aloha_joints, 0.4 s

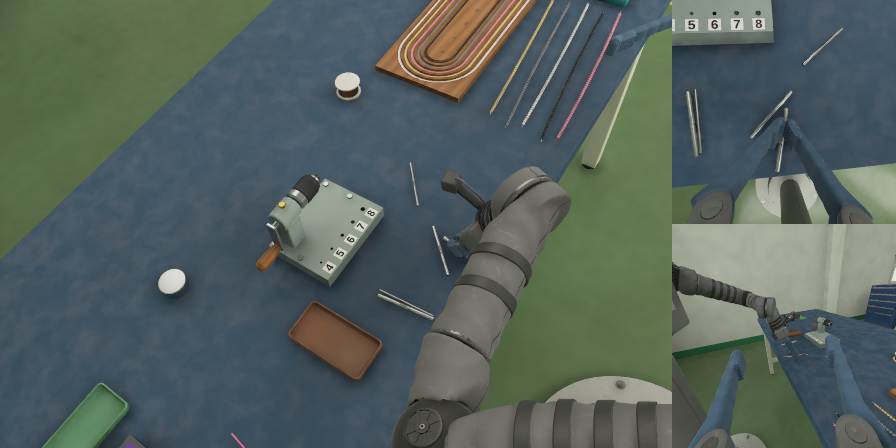R joints -15 28 33 128 -92 97 -90, 355 -243 231, 33 94 -7, 94 -32 9, 124. L joints 66 31 -88 116 73 -99 -76, 500 50 21, 41 -9 -91, -23 -97 -1, 0. Camera 280 534 918, 40 -38 -83, -81 -57 -12
[1.146, 0.537, -1.537, 2.032, 1.273, -1.735, -1.321, 0.00, -0.258, 0.492, 0.573, 2.239, -1.600, 1.693, -1.567, 1.00]

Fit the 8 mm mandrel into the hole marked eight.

[1.126, 0.581, -1.577, 2.174, 1.260, -1.806, -1.198, 0.00, -0.257, 0.492, 0.573, 2.239, -1.600, 1.693, -1.567, 1.00]
